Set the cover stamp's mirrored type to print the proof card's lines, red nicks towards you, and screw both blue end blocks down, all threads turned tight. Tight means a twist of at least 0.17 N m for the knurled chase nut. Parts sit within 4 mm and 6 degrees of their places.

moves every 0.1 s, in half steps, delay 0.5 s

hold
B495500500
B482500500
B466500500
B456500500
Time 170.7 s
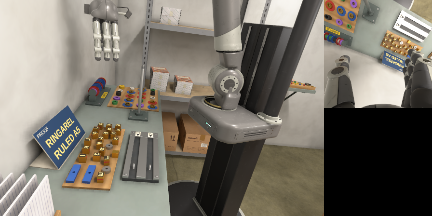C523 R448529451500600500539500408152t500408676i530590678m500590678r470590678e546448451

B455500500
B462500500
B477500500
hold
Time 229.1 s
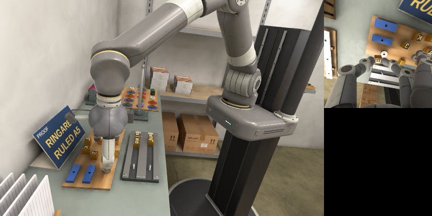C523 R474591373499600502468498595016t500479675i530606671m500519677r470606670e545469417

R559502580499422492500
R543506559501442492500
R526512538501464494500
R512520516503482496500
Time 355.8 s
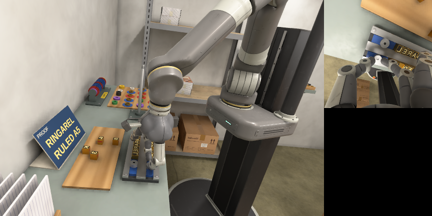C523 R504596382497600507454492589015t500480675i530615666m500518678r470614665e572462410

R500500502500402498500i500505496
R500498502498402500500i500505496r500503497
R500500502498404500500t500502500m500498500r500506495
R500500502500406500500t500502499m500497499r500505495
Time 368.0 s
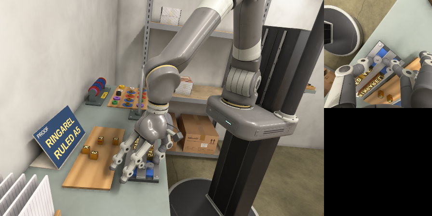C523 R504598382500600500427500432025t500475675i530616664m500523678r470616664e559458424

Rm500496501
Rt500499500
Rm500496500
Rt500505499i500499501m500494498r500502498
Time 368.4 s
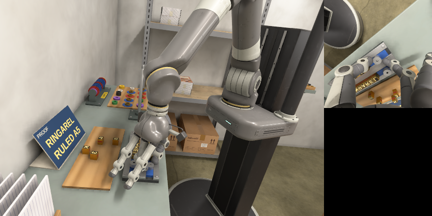C523 R504599382499600500438499422025t500474675i530624658m500523677r470624658e558459424

Rt500514496i500495505m500481493r500499501
Rt500521492i500493506m500471486r500495504
Rt500521492i500493506m500469485r500492506
R502512502500504500500t500521492i500492506r500491507
R500512502500518500500i500492506r500492506
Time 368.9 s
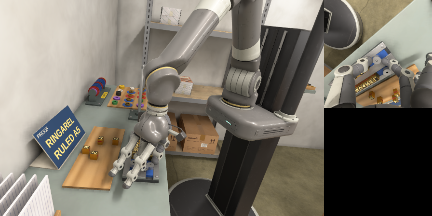C523 R503599382499600499437499422023t500473675i530624657m500520678r470622659e558459424

R500512502500532502500i500492506r500492505
R502512502500538502500i500492505r500496503
R502512502498540500500i500493504r500496502
R502512502498540500500i500495503r500496502
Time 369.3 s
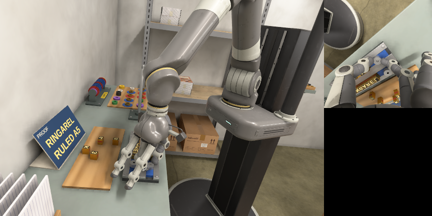C523 R504599382500600500436500423018t500476675i530617663m500517676r470615665e558459424

R502512502500540500500i500494503r500498501
R501512504502542500500i500494503r500496502
R499512506500542500500
R499512506500540500500t500518493i500496502m500469485r500496502
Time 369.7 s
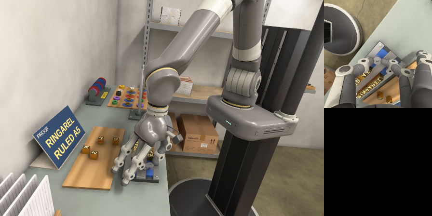C523 R504599382500600500421500438018t500477674i530607670m500518676r470608670e559459423

R502512502500540500500i500496502r500496502e511506481
R502512502500540500500
R502512502500540500500
R502512502500542500500i500498500m500470486r500497501
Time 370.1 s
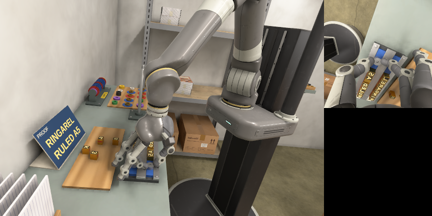C523 R504599381500600500407500463016t500478674i530600674m500517676r470603673e560459421

R502512502502542500500
R501512504502542500500
R501512506500540500500r500498501
R503512509500526500500
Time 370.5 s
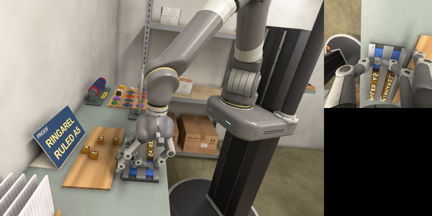C523 R504599382500600500400500491016t500478674i530596676m500518676r470599675e562460419

hold
hold
R505508509t500512496m500477490
R505506509t500504499m500492498
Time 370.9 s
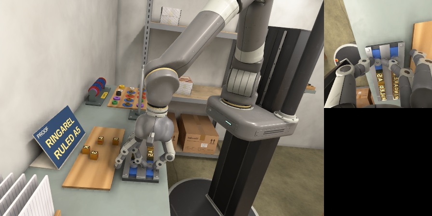C523 R503599381500600500402500519015t500479674i530594676m500517676r470596676e564460416

R504504511t500499500m500501500
R505502509t500498500m500501500
R503498509
R501496504
Ri500502499m500499500r500502499
R500498500m500499499
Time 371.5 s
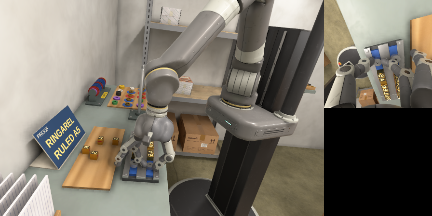C523 R503599381499600500403499525017t500479674i530594676m500518677r470595677e564460416

hold
hold
R500486500
R500476500500496500500t500500502i500529482m500503501r500529481
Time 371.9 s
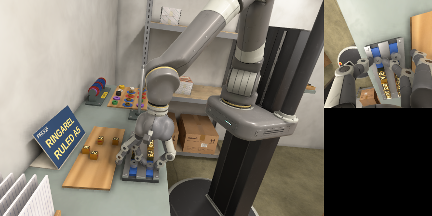C523 R504599382500600500404500526021t500476674i530595676m500521677r470595677e565460417

R494482501500474500500t500501502
R486494500500446500500
R480500499502422502500t500504501m500502501
R476500500500406502500t500501500m500500501
R476498500500400502500t500503499i500499501m500494499r500499501
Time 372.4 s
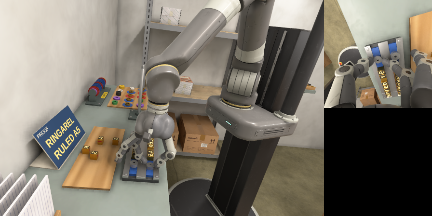C523 R504597382500600500403500526020t500477674i530598674m500520676r470598675e566459417

R474498500500400502500t500502500i500500499m500497500r500500499
R476498498498402502500t500502500m500495500
R476498500498404500500t500501500i500501499m500499500r500501499
R475498502498404500500t500501500m500498500
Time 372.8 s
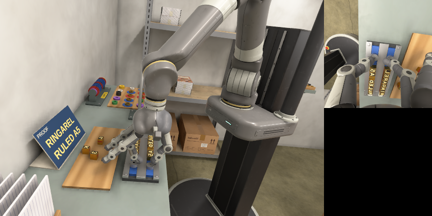C523 R501595382499600500402499479022t500478676i530624657m500524678r470624657e563459420

R476498500498404502500t500502499m500497499
R486500500498402500500t500501500m500499500
R496500499498400500500t500501500i500499501m500498500
R498500500498400500500t500504499i500495504m500494498r500499500e479504517
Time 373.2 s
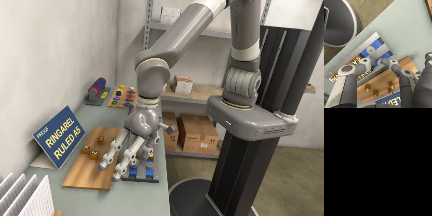C523 R495595382498600498445497417016t500480676i530624657m500519678r470621660e557459425

R500500500498400500500t500500501i500500499m500499500r500502498
R500502500498400498500i500501499m500501501r500505496
R498500502498400498500t500498501r500505496
R498500500498400498500t500499500r500504497
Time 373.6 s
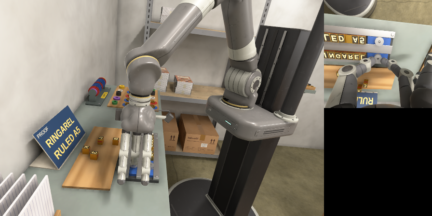C523 R491594382501600496517496402013t500481675i530625657m500517678r470622659e550460430

R500500500498400498500
R500500498500414498500
R500500500500436498500
R500500500500464500500
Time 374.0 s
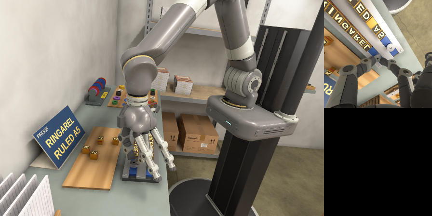C523 R491595382505600497582494443011t500482676i530624657m500516678r470623659e544462434

hold
hold
R500506500500500500500
R498510500500496500500
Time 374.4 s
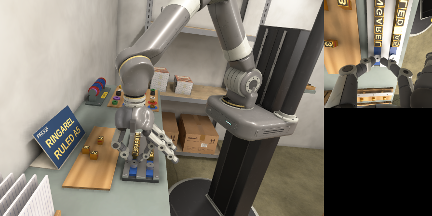C523 R491595382507600501599493509012t500481676i530624657m500516678r470624657e539464438

R500512500
R500510500500508500500
R502508500500548500500e510498487
R502508500500590500500
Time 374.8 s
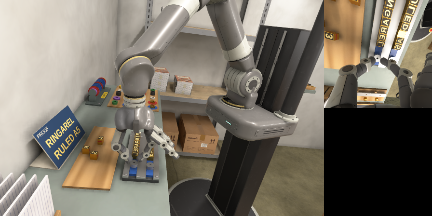C523 R491595382507600501598493519012t500481676i530624657m500516678r470625657e538464438

R502508500500608500500
R502508500500610500500
R502508500500610500500
R502508500500608500500
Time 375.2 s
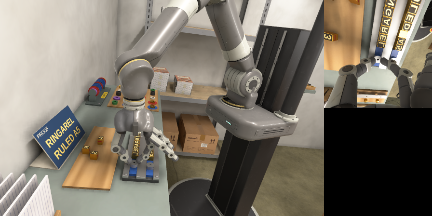C523 R491596382507600501599493513012t500482676i530624657m500516678r470625657e537465438

R500508500500604500500
R500508498498604500500t500499501m500501501
R502508498500602500500
R500508498500602500500e527496468
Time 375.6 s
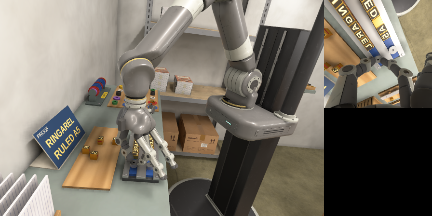C523 R491596382505600496578493438012t500481676i530624657m500517678r470625657e542463435

R500508498500600500500e528498466
R500508500500600500500e528502466
R500508498500602500500
R500508498500602500500
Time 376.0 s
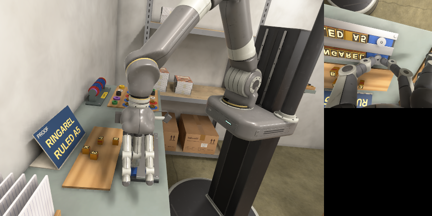C523 R491596382500600493509493401012t500481676i530624657m500516678r470625657e548461431

R500510498500602500500
R500508498500602500500
R500508498500604500500
R500510500502606500500
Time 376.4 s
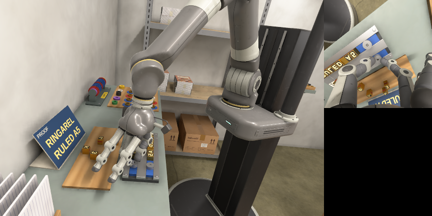C523 R491596382495600495437493423012t500481676i530624657m500516678r470625657e554460425

R498510500502608500500
R498510500502610500500
R498508500500614500500e525530443
R498510500500616500500e525534441
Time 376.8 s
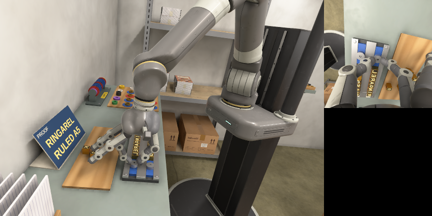C523 R491596382493600499401493490012t500481676i530624657m500517678r470625657e560461417

R498510500502618500500e520536446
R500510502502616500500m500501501
R500510502502616500500
R500508502502618500500
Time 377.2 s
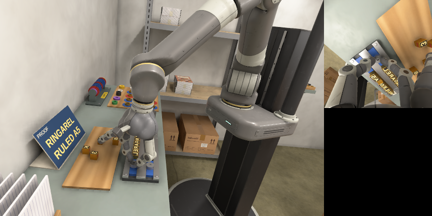C523 R491597381495600505426493567012t500481676i530624657m500517678r470625657e565465408

R500508502500618500500t500501500
R500504502500594500500t500498500m500504501
R500498500500506498500t500497500
R502496500500422498500t500497500m500504501
